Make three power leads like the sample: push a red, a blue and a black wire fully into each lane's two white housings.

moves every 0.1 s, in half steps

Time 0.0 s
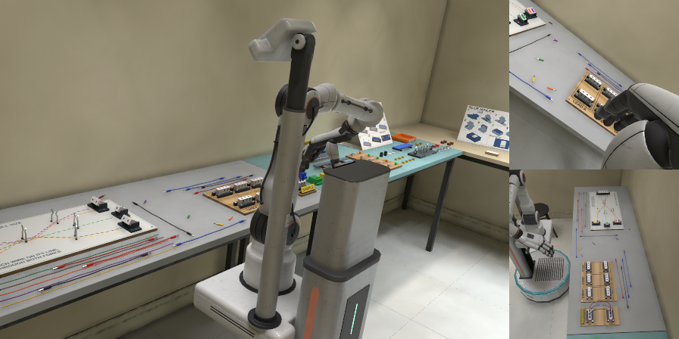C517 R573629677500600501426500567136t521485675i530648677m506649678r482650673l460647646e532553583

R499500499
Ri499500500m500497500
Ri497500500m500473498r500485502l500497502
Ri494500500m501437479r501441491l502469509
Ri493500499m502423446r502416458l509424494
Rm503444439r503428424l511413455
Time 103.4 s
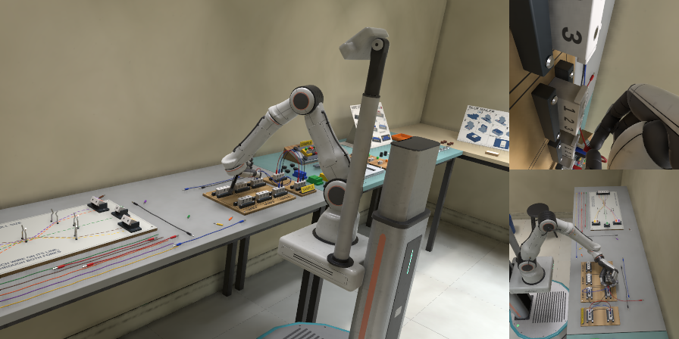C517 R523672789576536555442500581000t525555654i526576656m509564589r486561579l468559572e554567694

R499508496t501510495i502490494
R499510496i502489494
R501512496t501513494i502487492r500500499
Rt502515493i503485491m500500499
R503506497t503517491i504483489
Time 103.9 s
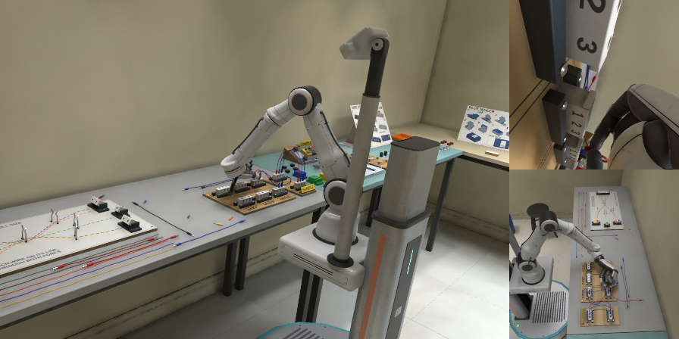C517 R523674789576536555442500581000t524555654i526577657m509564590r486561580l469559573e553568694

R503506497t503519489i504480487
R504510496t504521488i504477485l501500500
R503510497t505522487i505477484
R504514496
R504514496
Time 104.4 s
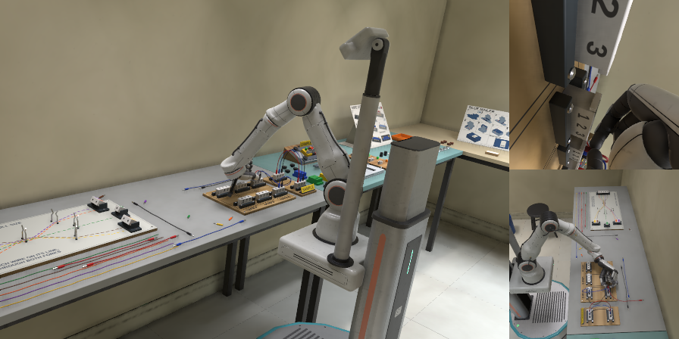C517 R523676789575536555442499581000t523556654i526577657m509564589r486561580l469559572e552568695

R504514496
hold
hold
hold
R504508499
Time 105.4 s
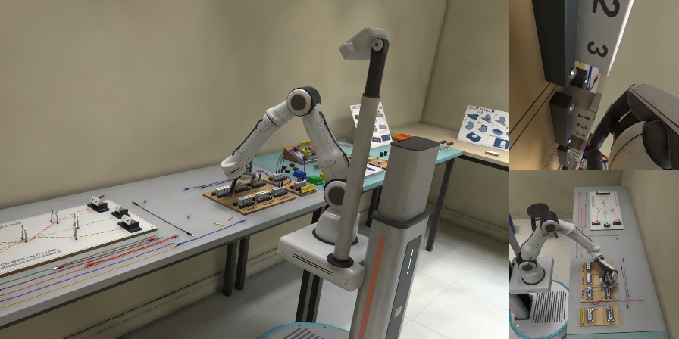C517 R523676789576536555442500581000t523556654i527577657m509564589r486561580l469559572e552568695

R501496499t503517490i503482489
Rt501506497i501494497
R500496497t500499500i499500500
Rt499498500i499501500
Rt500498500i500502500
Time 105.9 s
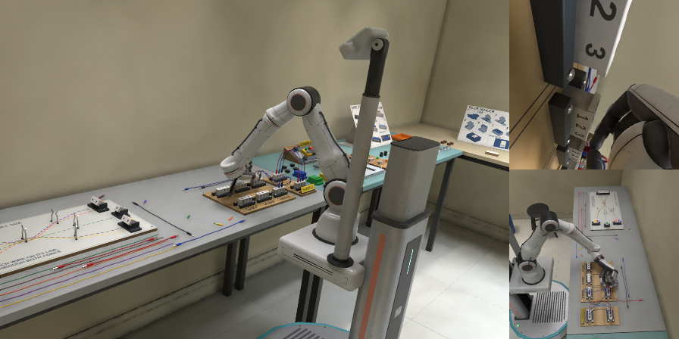C517 R522675789576536555442500581000t523555655i526578657m509564589r486561580l469559572e552568694

Rt500497500i500503500
Rt500494500i499507500m500499503r500499502l500499502
Rt501493500i499508499m500499508r500500505
Rm500497510r500499506l501497507
Rm500498510r500495507l501499505
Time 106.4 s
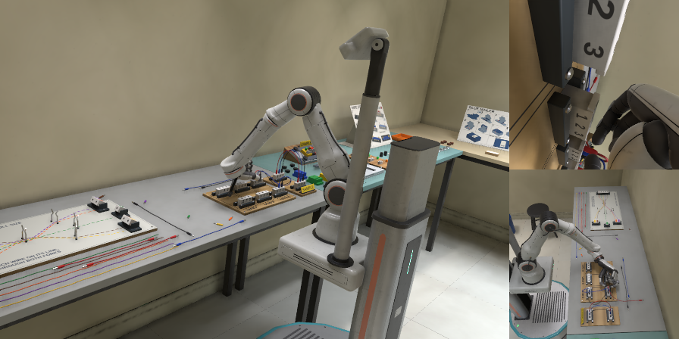C517 R522675789576536555442500581005t524547655i525587656m509561598r486560585l469557577e552568694

Rm500500508r500496506l501499503
Rm500501506r500498506l501498504
Rr500501505l501498504
R500498497r500500503
R496496496r500500502l501500502
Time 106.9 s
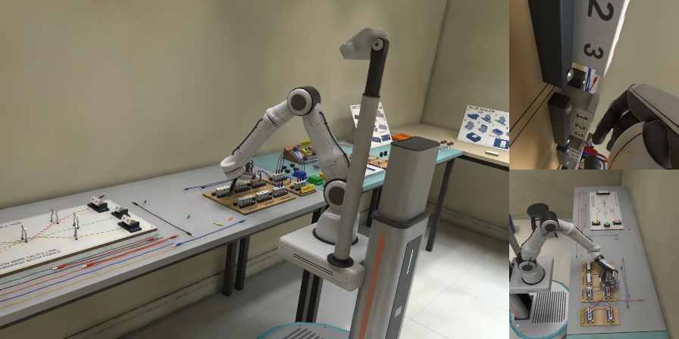C517 R522675788576536555442500581006t524547655i525587656m509562605r486557593l470555583e552568694

R489490492r500500501l500501502
R483482486
R479470482
R473462482499502501500
R473464493497506506500
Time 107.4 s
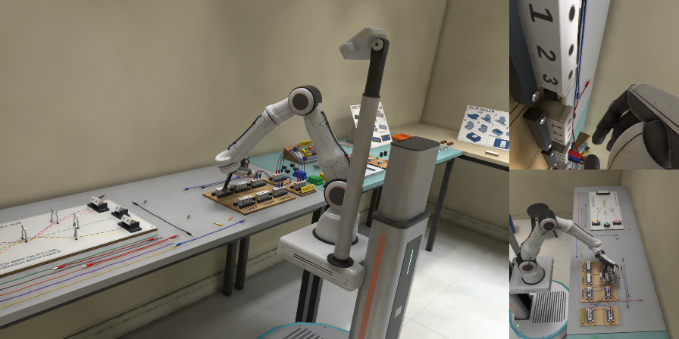C517 R516669785576537554442500582006t524547655i525587656m509562605r486557594l469555584e553567691

R479474507494512511500
R484488524492520517500
R489500537489526523500
R492504542487526524500
R492504542487526524500
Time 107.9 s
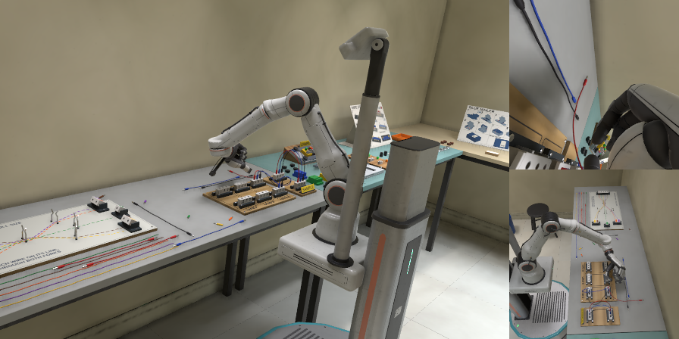C517 R512668792577555533461499592006t524547655i525587656m509562605r486557594l469555584e551569696

R493502541489526525500
R493502541492524525500
R493500541496524527500
R493500541497526528500
R494500542497526528500
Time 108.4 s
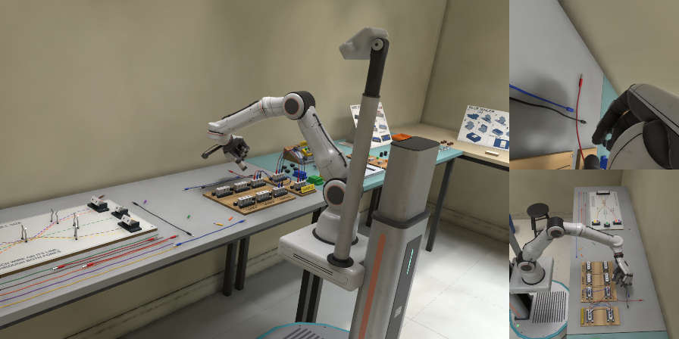C517 R509670802566574511485499599006t524547655i525587656m509562605r486557594l469555584e549574704

R494500542499526527500
R494500540499526527500
R496500541499526527500
R497500540501526527500
R496502538504526527500
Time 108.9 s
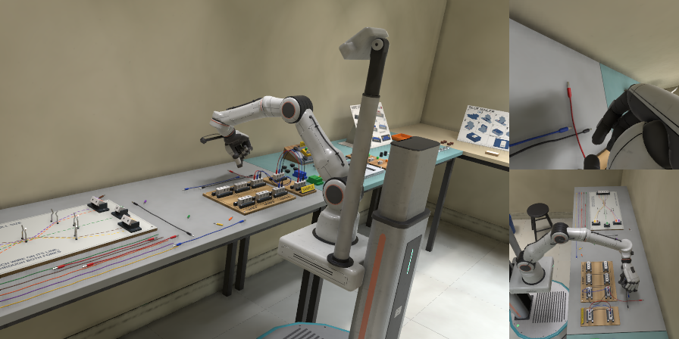C517 R506672812546588496510500599006t524547655i525587656m509562605r486557594l469555584e549580713

R496500538506526528500
R496500538507526527500
R496500538507526527500
R496502535507526527500
R497504534509526525500
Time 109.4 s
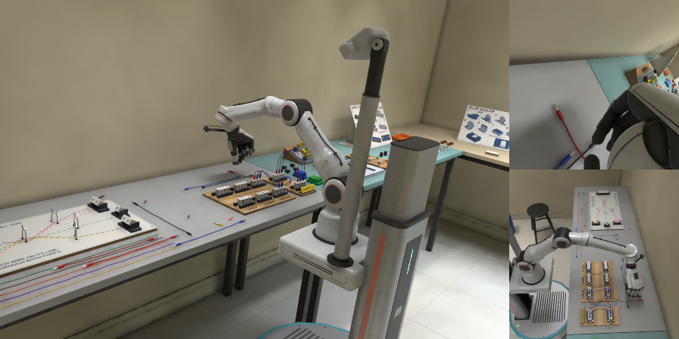C517 R503673822521597493535500594006t524547655i525587656m509562605r486557594l469555584e550584719

R497502534511526525500
R496506533511524525500
R496510530513526524500
R497518525514526523500
R499522521516526521500
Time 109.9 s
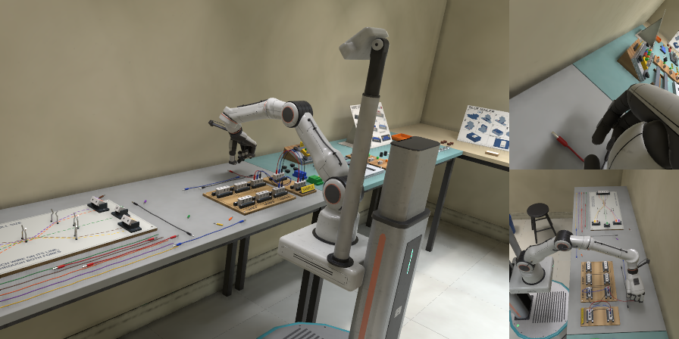C517 R501677831498600502557500582006t524547655i525587656m509562605r486557594l469555584e551586723

R499526518516524521500
R499526518514520517500
R499522516510514513500
R499516510506508506500
R500506503503504503500
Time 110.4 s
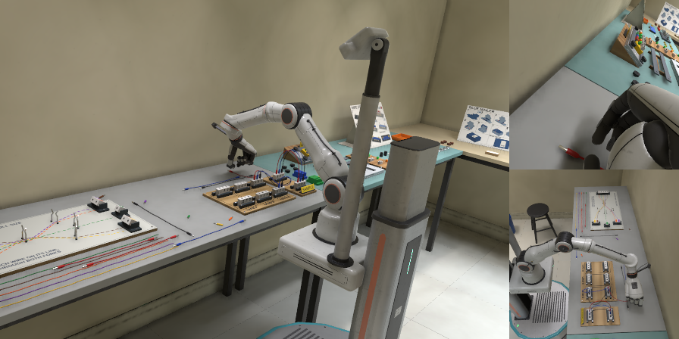C517 R500683836488599512568500573006t524547655i525587656m509562605r486557594l469555584e551588724

R500498500
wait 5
R500496497
hold
hold
hold
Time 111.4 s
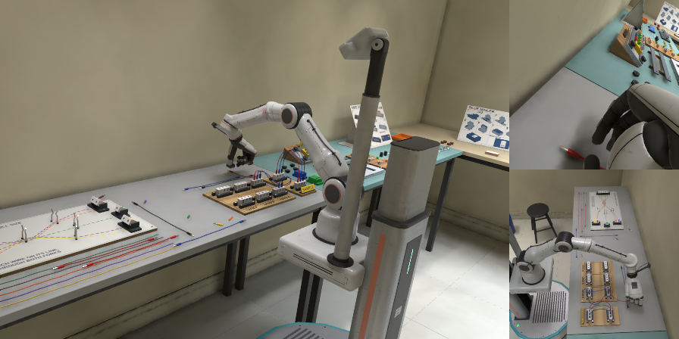C517 R499683836487598512568500573006t524547655i525587656m509562605r486557594l469555584e551588724

R499510504
R493522510500498500500
R490534513
R489536511
R493530507
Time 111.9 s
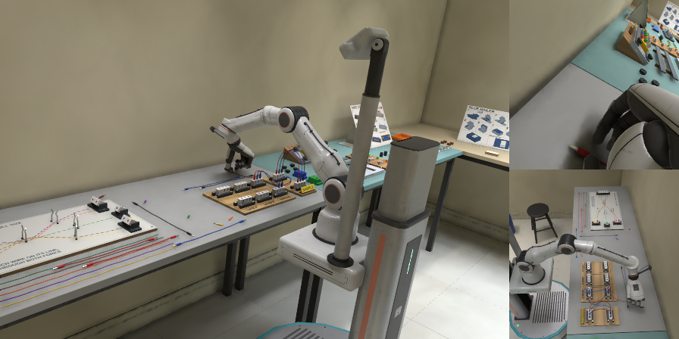C517 R497689838488599511568500574006t524547655i525587656m509562605r486557594l469555584e548593727

R496516504
hold
R501502499
hold
Ri499499501
Rt500502501i499498501
R501502499t500504501i500495501
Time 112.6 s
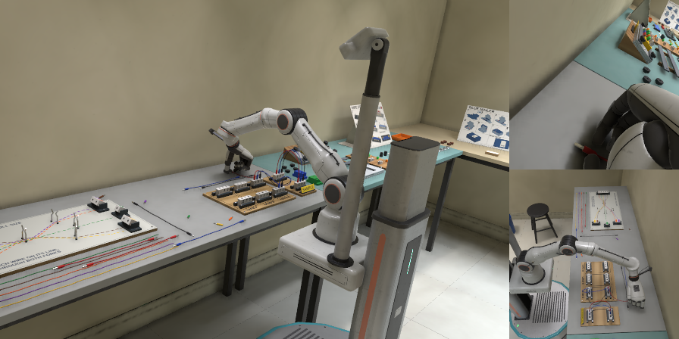C517 R496691839487598512568500574005t524548654i525586657m509562605r486557594l469555584e548595728

R501502499
Rt500504500i501495500
Rt500503500i501495500
Ri501495500
Rt500503500i500495500
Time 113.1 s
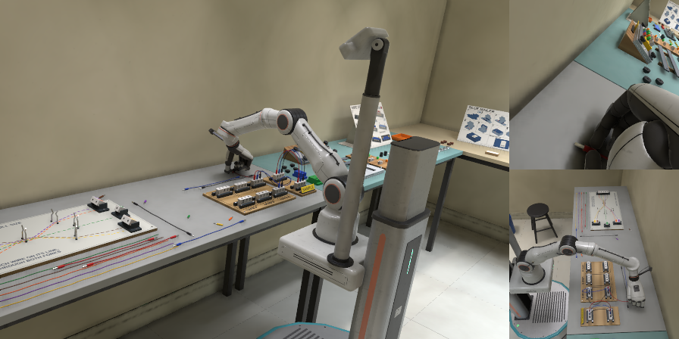C517 R496691839487598512568500574000t524553654i527578657m509562605r486557594l469555584e548595728

Rt500503500i500495500
Rt500501499i500498499
Rt501502499i501497498m499500498r500501498l501500498
Rt501504499i501496498m500500496r500501496l501501497
Rt500504499l501501497
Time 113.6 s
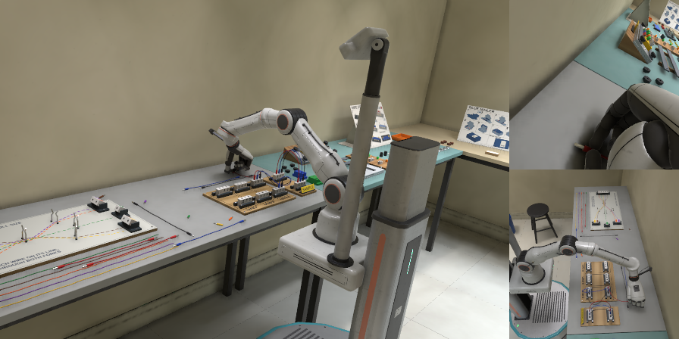C517 R496691839487598512568500574000t525554654i527577656m509562602r486558591l470556582e548595728

Rm500500497r500500497l500501497
hold
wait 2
R501500499
R501494499
R501486499
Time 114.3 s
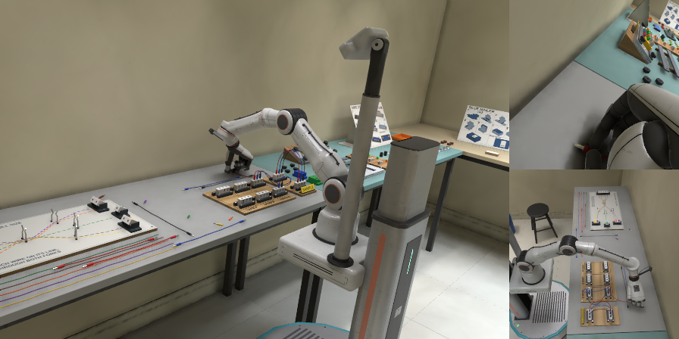C517 R496691839487599512568500574000t524554654i527576657m509562600r486557589l470557580e548595728

R501472499
R501464499t501504498i501496498m500500498r499501498l501500499
R501472499t501505498i501495498m500500496r500501496l500500497
Ri501494497m500500496l500501497
Rt501506497m500500496r500501496l501501497
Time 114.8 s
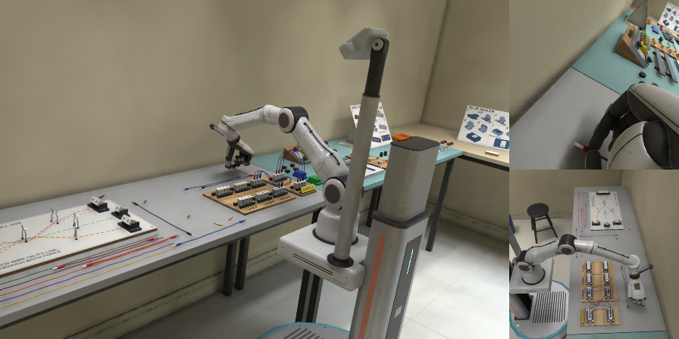C517 R496685839487598512568500574000t525554655i527576657m509562597r486558586l469557577e548593727

Rm500500496r499501496l501501497
R501496499
R504488493499498499500m500501496r500501497l500501497
R506476486499494496500
R510458476494488492500m500501497r500502498l500501498
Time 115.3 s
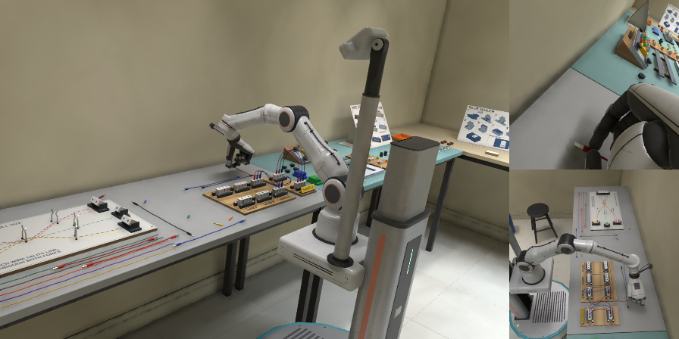C517 R497683838488599511566499575000t525554654i527576657m509563591r486559581l469559573e549591726

R513444470490482484500t501507497i501494497m500501498r499502498
R514438469487478482500
R513440467484476479500t501508496i501493496
R514442466484474476500t501509496i501491495
R514446463484474476500t501510495i501490494
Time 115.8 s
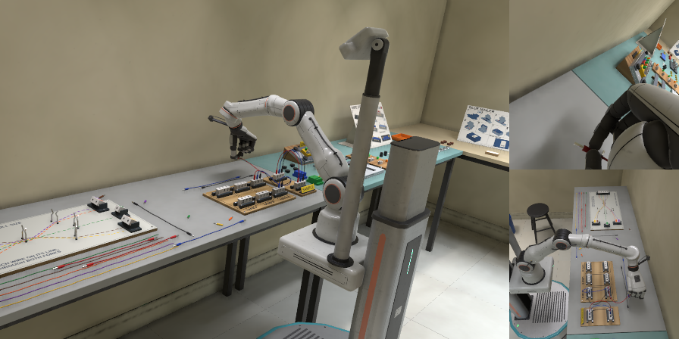C517 R501668829505600499549499587000t525554655i527576657m509564589r485561580l469560572e552584721

R515458456487474476500t502512494i502489493
R518470448490474476500t502513494i503488493
R520478438491474475500
R520480435493474473500
R521482436494474472500
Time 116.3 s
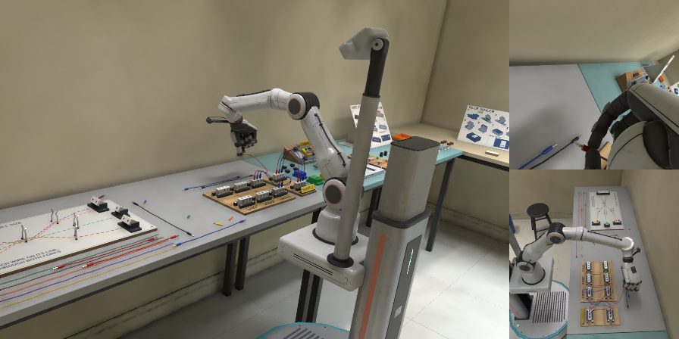C517 R507660814529596494526498597000t525555655i529576657m509564589r485561580l469560572e555575712

R521484433493474473500
R521484433493474473500
R521484433494474472500
R521484433497474472500
R523484432500474472500
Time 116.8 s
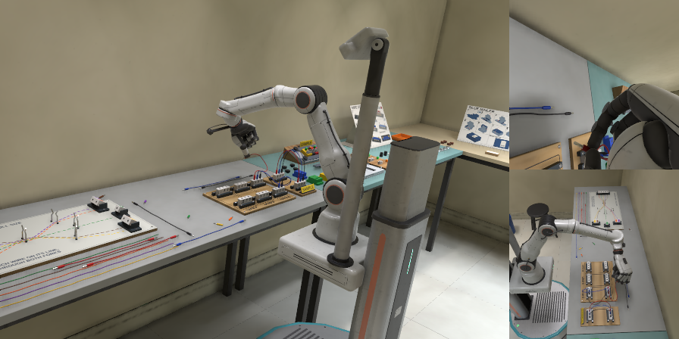C517 R514655797553585501500498600000t525555655i529576657m509564589r485561580l469560572e559566700

R523484432501476473500
R521484431501476473500
R523484432503474472500
R524486431503474472500
R524488433504476473500
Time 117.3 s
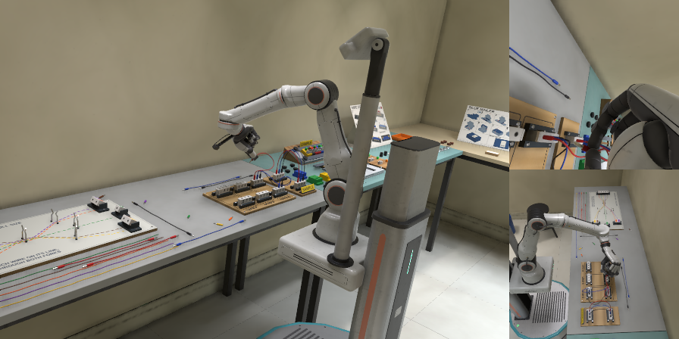C517 R520650779570569519475498597000t525555655i529576657m509564589r485561580l469560572e567559687

R525488435506476475500
R535496445507476476500
R544506459508476475500
R555520473510476476500
R564528484511476477500
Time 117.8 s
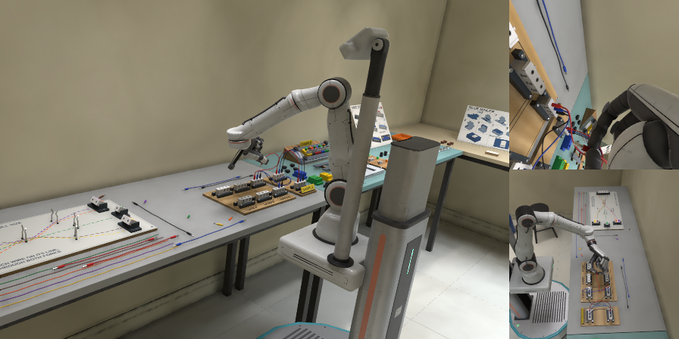C517 R530650767577548542452499588000t525555655i529576657m509564589r485561580l469560572e576555678

R569532493510480479500
R568536494508484483500
R557542497504490490500
R541548501t502509495i499491495
R524552504500500500500t502510495i499490494
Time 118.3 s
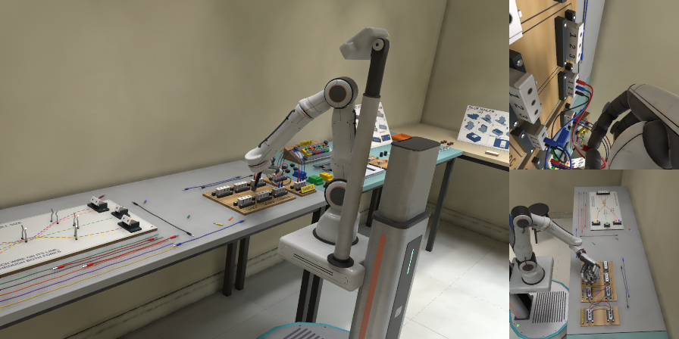C517 R546660767575536555441500581000t525555655i529576657m509564589r485561580l469560572e579554677

R510550504t502509495i499491495
R504538504t502510495i501490495
R503526503t502512494i502489494
Rt503513493i503488493
R503502500t502509495i502492495
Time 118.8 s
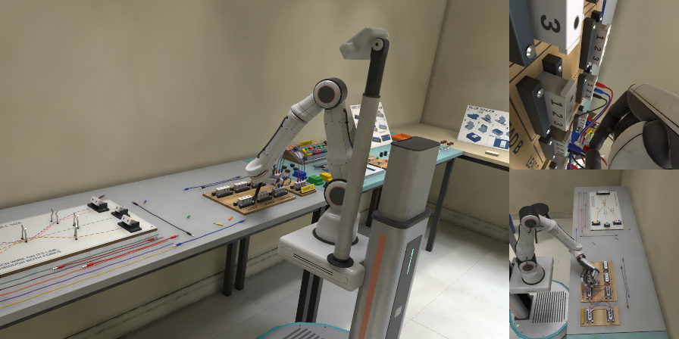C517 R547669768575536555441500581000t525555655i527576657m509564589r485561580l469560572e572557681

Rt502506497i501495497
Rt501506497
hold
hold
R501504499
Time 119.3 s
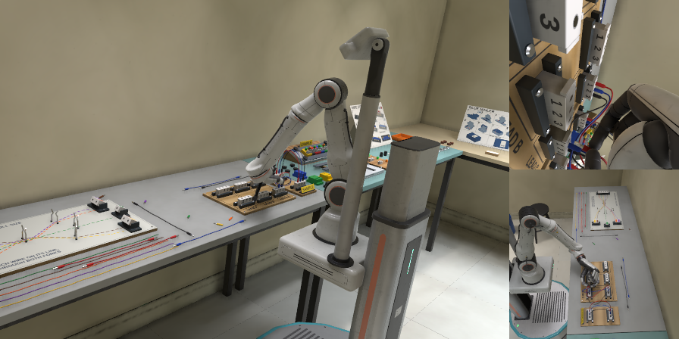C517 R547669768575536555441500581000t525554655i527576657m509564589r485561580l469560572e572556681

R503510497
R501510499
R501506499
R500506500
R503506500
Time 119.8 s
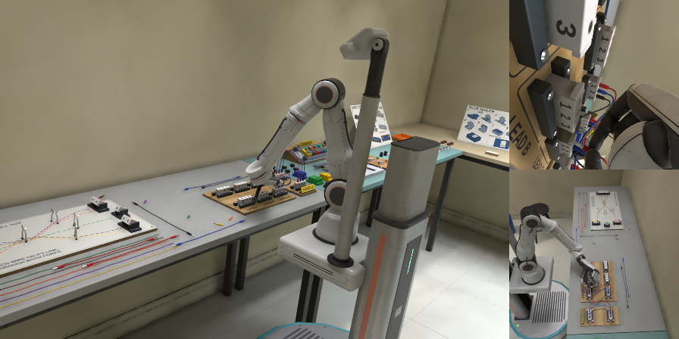C517 R547671767575536555441500581000t525554655i527576657m509564589r485561580l469560572e570557682

R501504501
hold
hold
hold
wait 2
R503500500
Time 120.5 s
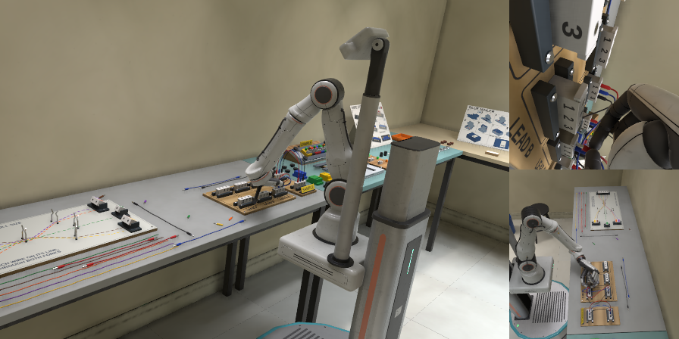C517 R547672768575536555441500581000t525554655i527576657m509564589r485561580l469560572e570557682

hold
hold
R499502499t501507496i501493496
R497506497t501511494i501490494m500500501
R496508496t502511494
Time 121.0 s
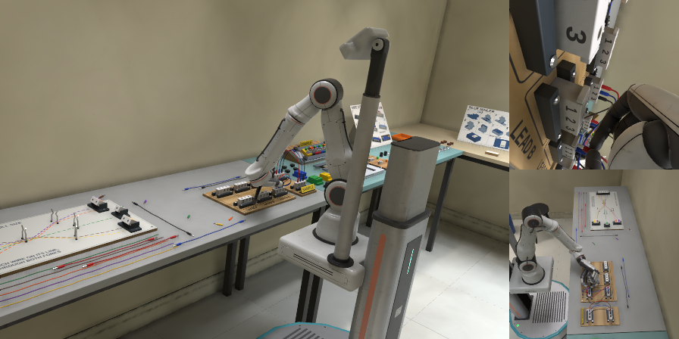C517 R547673767575536555441500581000t524554655i526576657m509564589r485561580l469560572e569558682

R496510496t502513493i502488493
R499510496t503515492i503486492
R500508497t503517490i503484490m500500499
R501506499t504520489i504482489
R501506499t504521487i503479486
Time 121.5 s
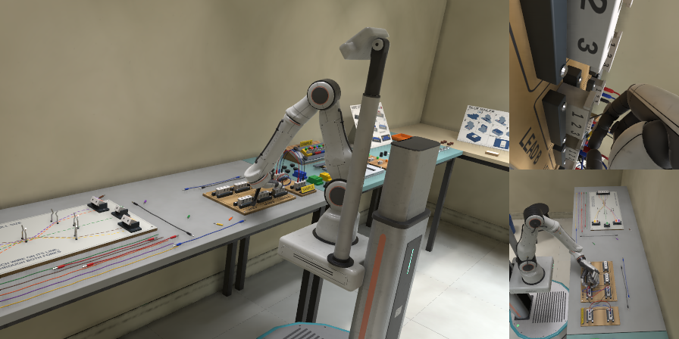C517 R546674767575536555441499581000t523555655i527576657m509564589r485561580l469560572e567558683

R503508497t505523486i503477484
R503508497
R503512497
R503512497
R503512497
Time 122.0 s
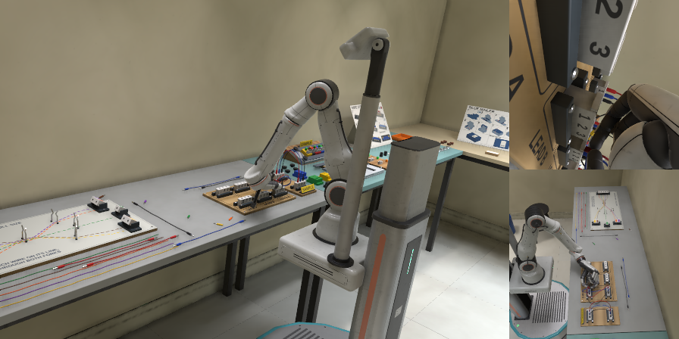C517 R546676767575536555441499581000t522556654i526576657m509564589r485561580l469560572e565559683

R503514497
hold
hold
hold
R504506499
R503502500
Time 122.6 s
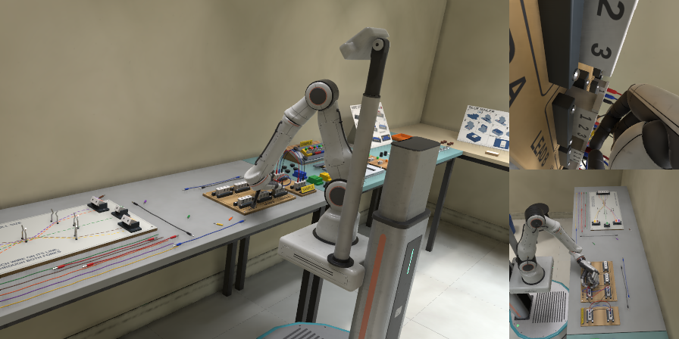C517 R546676767575536555441499581000t521556654i526576657m509564589r485561580l469560572e565559683

R503500500
R501496501
hold
Rt505521488i505479486
Rt504519489i504481487m500501500
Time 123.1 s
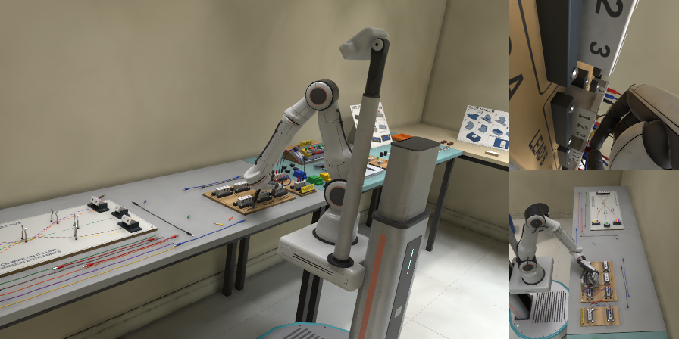C517 R546676767575536555441500581000t522555654i526576657m509564589r485561580l469560572e566559683

Rt504515492i503485491m500501498r500501498l500501499
Rt502510495i502490494m500501499
Rt500503498i500496498m500499500r500500499l501500500
R500500497t499500500i498500500r500499501l500499501
Rt500499500i499501500m500499501
